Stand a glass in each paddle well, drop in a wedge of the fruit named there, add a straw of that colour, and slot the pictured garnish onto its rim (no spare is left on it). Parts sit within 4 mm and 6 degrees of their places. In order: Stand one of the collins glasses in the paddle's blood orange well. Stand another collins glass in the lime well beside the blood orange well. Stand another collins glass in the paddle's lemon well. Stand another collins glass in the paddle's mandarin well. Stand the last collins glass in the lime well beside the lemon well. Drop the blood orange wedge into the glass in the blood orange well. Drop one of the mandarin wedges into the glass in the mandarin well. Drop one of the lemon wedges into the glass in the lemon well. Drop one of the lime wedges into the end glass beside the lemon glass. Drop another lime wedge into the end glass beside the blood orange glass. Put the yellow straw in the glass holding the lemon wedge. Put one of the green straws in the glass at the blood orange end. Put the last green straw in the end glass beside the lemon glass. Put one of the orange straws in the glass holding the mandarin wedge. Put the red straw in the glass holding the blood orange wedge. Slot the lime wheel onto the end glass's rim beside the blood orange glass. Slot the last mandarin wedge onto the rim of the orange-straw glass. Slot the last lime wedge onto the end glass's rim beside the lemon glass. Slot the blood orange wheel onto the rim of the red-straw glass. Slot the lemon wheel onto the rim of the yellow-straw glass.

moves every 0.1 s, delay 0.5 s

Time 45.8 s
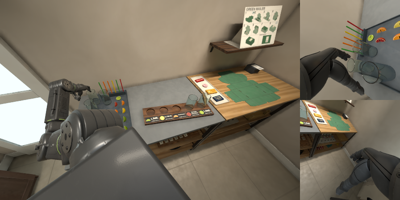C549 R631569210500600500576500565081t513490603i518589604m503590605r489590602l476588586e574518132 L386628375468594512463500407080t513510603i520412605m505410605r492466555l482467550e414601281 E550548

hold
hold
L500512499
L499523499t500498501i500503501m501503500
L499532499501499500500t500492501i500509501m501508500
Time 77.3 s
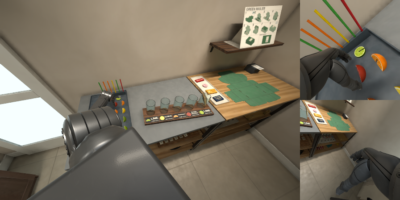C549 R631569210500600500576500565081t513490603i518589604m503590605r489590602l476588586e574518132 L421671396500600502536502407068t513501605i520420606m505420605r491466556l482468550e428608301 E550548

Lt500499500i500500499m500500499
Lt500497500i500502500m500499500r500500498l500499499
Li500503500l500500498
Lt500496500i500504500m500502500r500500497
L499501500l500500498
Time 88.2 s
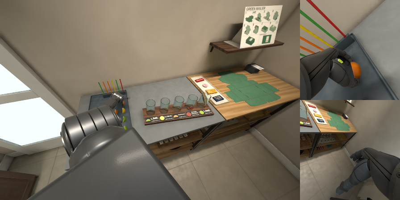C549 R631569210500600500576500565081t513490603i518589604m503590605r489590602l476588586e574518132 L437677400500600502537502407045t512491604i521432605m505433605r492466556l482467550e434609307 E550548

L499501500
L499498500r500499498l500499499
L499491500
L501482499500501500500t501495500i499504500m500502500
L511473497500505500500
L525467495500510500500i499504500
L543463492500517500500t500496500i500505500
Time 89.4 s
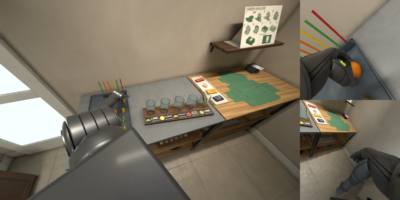C549 R631569210500600500576500565081t513490603i518589604m503590605r489590602l476588586e574518132 L441669400500600502531502405045t513489604i520431605m505433605r492465551l482466546e431608305 E550548

L582462486499532500500
L582462486499533500500
L581463487499533500500
L581462487500533499500
L580462487500532499500
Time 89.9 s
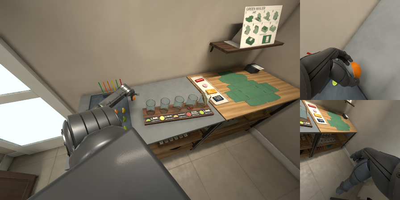C549 R631569210500600500576500565081t513490603i518589604m503590605r489590602l476588586e574518132 L465656396499600502500502400045t512490604i520431605m505433605r492465551l482466546e428604307 E550548

L581462487500532499500
L581462487499532500500
L581463487499532500500
L582467487499533500500
L583472487500533499500
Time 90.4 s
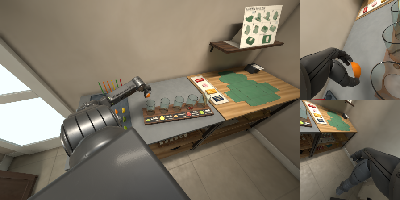C549 R631569210500600500576500565081t513490603i518589604m503590605r489590602l476588586e574518132 L500640391499600501454501411045t512490604i520431605m505433605r492465551l482466546e432599319 E550548

L580482487500532499500
L574494488500530499500
L562512490500525499500
L549527492500520499500
L532536494501513499500
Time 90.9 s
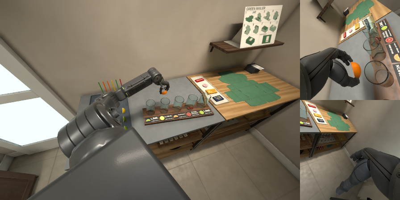C549 R631569210500600500576500565081t513490603i518589604m503590605r489590602l476588586e573518132 L531627387499600500422499438045t512490604i520431605m505433605r492465551l482466546e449596331 E550548

L518536496
L508526498
L503515499
hold
hold
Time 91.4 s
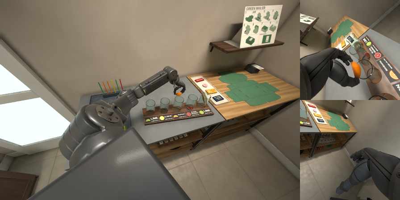C549 R631569210500600500576500565081t513490603i518589604m503590605r489590602l476588586e573518131 L556630383499600500405499468045t512490604i520431605m505433605r492465551l482466546e472596336 E550548

hold
hold
L499504499t501496500i499503500
L498508499499500500500t500499500i500501500
L498509500t500501500i500499500m500499500
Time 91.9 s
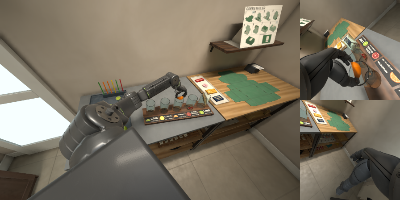C549 R631569210500600500576500565081t513490603i518589604m503590605r489590602l476588586e573518131 L560638383500600501404500472045t512490604i520431605m505433605r492465551l482466546e478599334 E550548

L499508500t500502500i500499500m500498500
L499505500t500502500i500498500m500497500
Lt500504500i500496500m500495500r500500501l500500501
L499496499t500508500i500492500m500491500r500500502
L498488499
L493473499500498500500r500500502l500500501
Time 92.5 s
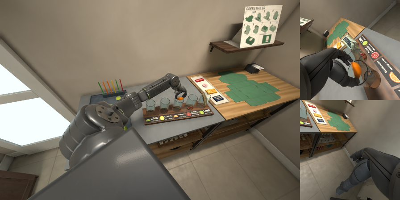C549 R631569210500600500576500565081t513490603i518589604m503590605r489590602l476588586e573518131 L560640383500600500404500472046t512490604i520431605m505433605r492465551l482466546e478599334 E550548

L483462499500494500500t501502500m500498500l500500501
L462463499500485500500t501503500i500498500m500497500r500500502l500500501
L440473498500477500500m500498500l500500501
L423488497500470500500
L415500496500467500500r500501501
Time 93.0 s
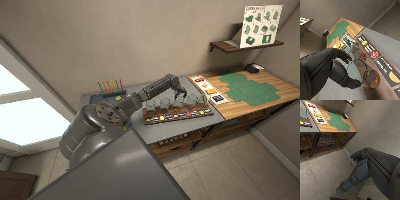C549 R631569210500600500576500565081t513490603i518589604m503590605r489590602l476588586e573518131 L560640383500600500404500472061t512497605i520423606m505424605r492465552l482466547e478599333 E550548

L412510496500465500500l501500501e424496476
L413516496500465500500l501501502e429495470
L414519497501465500500e436497465
L414521497501465500500l500501501e443499461
L413522497501465500500e451504456
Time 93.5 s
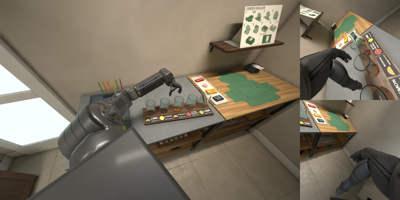C549 R631569210500600500576500565081t513490603i518589604m503590605r489590602l476588586e573518131 L545629382500600500412500453068t513501604i520421606m506421605r492465554l481466548e461598334 E550548

L412522497500465501500
L411523497500465501500
L411524497500464501500
L411526497501464501500
L412527496501464501500
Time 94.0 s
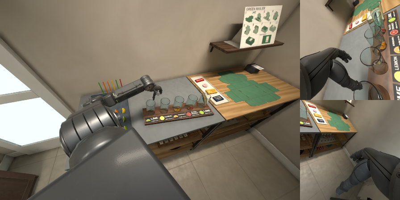C549 R631569210500600500576500565081t513490603i518589604m503590605r489590602l476588586e574518132 L512635381501600501442501418068t513501604i520421606m506421605r492466555l482467550e435597322 E550548

L414530496501466501500
L418533496500467501500
L426538496500471501500e501511470
L437541496500475501500e505511478
L453541497500481501500
